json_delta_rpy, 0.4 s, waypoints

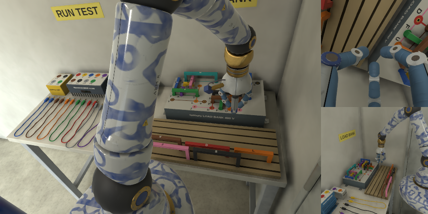R 453 -200 128, 7 0 -100, 100 -1 7, 21, tips 0 -19 146, 16 10 146, -16 9 146. Base. Camera -96 -185 645, 68 31 -67, 27 -95 -17

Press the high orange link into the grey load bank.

{"arm": {"position": {"x": -90.8, "y": -56.0, "z": -23.2}, "rotation": {"roll": -0.1, "pitch": 3.3, "yaw": 0.1}, "thumb": {"thumb_x": 0.0, "thumb_y": -0.2, "thumb_z": 0.0}, "index": {"index_x": 0.0, "index_y": 0.4, "index_z": 0.3}, "middle": {"middle_x": -0.4, "middle_y": 0.1, "middle_z": 0.1}}, "base": {"forward": -0.1, "left": 0.1, "turn_left": 0.0}}
